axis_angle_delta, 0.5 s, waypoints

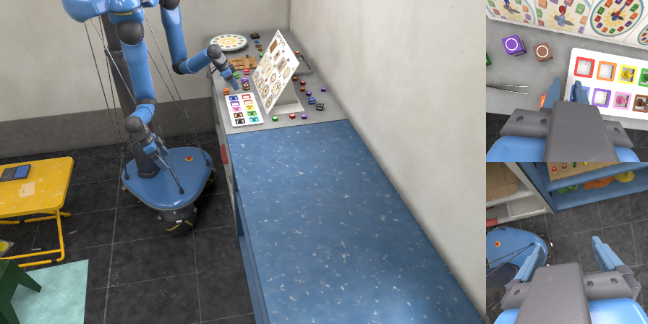R 259 -463 773, 40 16 -90, 38 -93 0, 94. L 430 116 841, 40 17 -90, 39 -92 -1, 27. Base. Camera 972 -1713 1884, -21 74 -63, 97 24 -4

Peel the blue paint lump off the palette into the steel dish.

right position: 0.0 0.0 0.0
left position: 0.0 -4.1 -1.0; rotation: -0.39 -0.22 0.89 1.0
base: 0.0 0.0 0.0
